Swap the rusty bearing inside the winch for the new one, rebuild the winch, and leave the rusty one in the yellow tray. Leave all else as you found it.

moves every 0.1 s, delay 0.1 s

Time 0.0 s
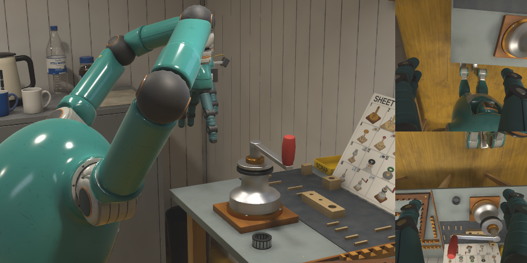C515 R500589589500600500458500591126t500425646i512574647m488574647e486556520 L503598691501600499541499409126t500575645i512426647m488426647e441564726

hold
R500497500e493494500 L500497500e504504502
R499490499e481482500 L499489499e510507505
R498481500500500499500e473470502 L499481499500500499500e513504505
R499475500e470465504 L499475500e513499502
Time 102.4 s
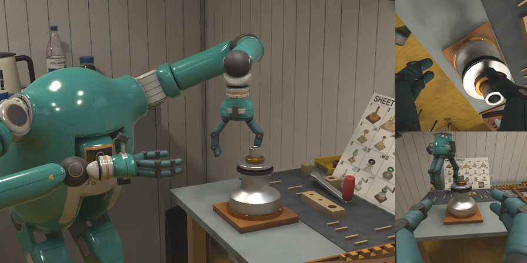C515 R482616619593500536536500407095t500443646i512556646m488555646e357626572 L526621648500600501598500481083t500548646i512447646m488447647e536564722

L504500474t500506499
hold
Lt500498500
Lt500496501
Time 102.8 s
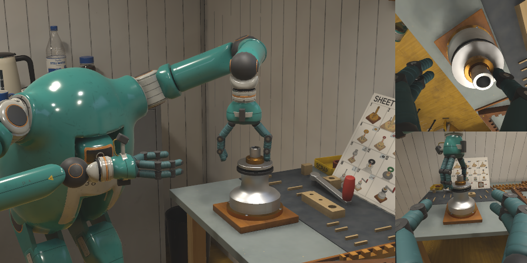C515 R482616618593500536536500407095t500443646i512556646m488555646e357626572 L528621640500600500598500480095t500560645i512447646m488447647e536564715

L501500499t500494501i500505500m500504500
L507500498t500495501i500512500m500511500
L513500497i500512500m500511500e499499498
L517500497t500499500i500512500m500512500
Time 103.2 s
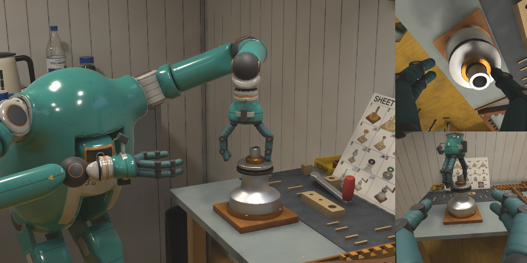C515 R482616618593500536536500407095t500443646i512556646m488555646e357626572 L530621640500600500598500480085t500556645i512454646m488453647e536565715

L516500497i500511500m500512500
L510500498t500496500i500501500m500501500
Lt500489500i500504499m500503499
L501500500t500490500i500504500m500504500
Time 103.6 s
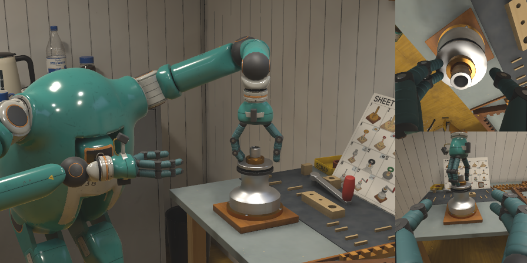C515 R482616618593500536536500407095t500443646i512556646m488555646e357626572 L536621639500600500598500480074t500554645i512463646m488463647e535565714

Lt500485500
Lt500488500
Lt500492500i500500501m500501500
Lt500498500i500505500m500505500
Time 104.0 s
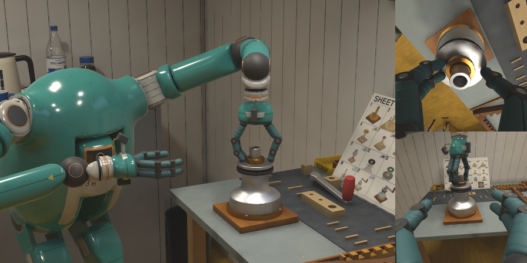C515 R482616618593500536536500407095t500443646i512556646m488555646e357626572 L536621639500600500598500480054t500538646i512467646m488467647e535565714

Lt500495500m500505500
Li500505500m500505500
Lt500495500i500505500m500505500
Lt500495500i500501500m500501500
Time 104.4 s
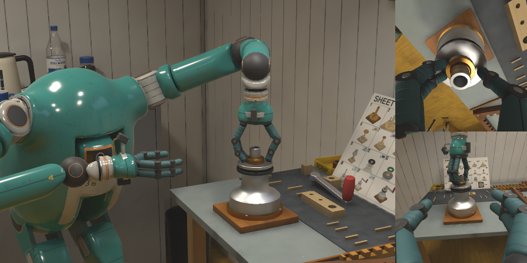C515 R482616618593500536536500407095t500443646i512556646m488555646e357626572 L536621639500600500598500480046t500534646i512471647m488471647e535565714

Lt500495500i500499500
Lt500495500i500499500m500499500
Lt500498499i500504499m500504499
Lt500494498i500509498m500509498
Lt500490497i500512497m500513497
Lt500489497
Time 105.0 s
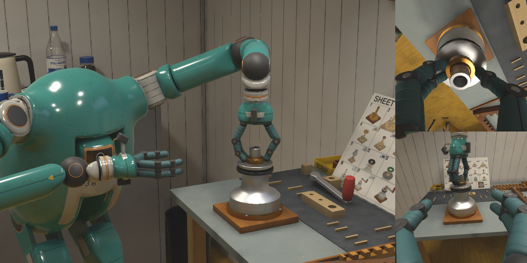C515 R482616618593500536536500407095t500443646i512556646m488555646e357626572 L536621639500600500598500480041t500530645i512472647m488471647e535565714

Lt500489497
Li500510498
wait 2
L500500499500512500500
L500500499500526500500
L500500499500538500500
L500500499500546500500
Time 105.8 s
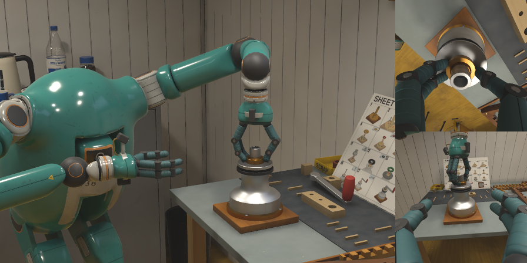C515 R482616618593500536536500407095t500443646i512556646m488555646e357626572 L536621639500600500592500462040t500530645i512472647m488472647e536566714

L500500499500549500500e501502500
L501500501501550500500i500513497m500508498
L501500501501551500500
L502500501500549500500
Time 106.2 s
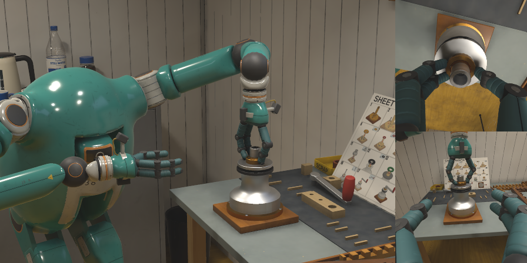C515 R482616618593500536536500407095t500443646i512556646m488555646e357626572 L535621638500600500545500411039t500529645i512471647m488474646e536567713

L505500501500542500500i500515496m500505499
L503500499500533500500
L501501499500519500500i500512497
hold
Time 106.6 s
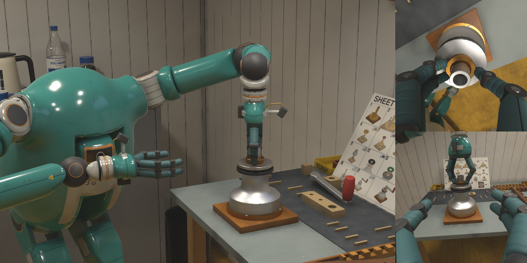C515 R482616618593500536536500407095t500443646i512556646m488555646e357626572 L535621639500600500486500401039t500529645i512472647m488474646e537569713

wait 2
Lt500495499i500507499m500503499
Lt500501500i500501500m500501500
Lt500502500i500499500m500498500
Lt500503500i500498500m500497500
